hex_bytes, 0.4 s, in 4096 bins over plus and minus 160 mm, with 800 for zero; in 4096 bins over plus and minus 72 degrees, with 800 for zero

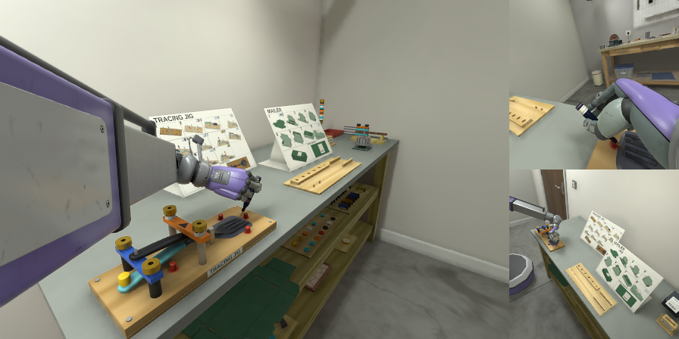R -5 257 608, 51 60 62, 83 -15 -54, 11, tips 16 32 123, 23 60 122, 7 56 122, -8 28 64, -17 31 56. Base. Camera 358, 0 32 95, 100 1 0

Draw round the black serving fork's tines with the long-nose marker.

8318087BA800800800FEB7F37F77F6800800800800800800800800800800800800800800800
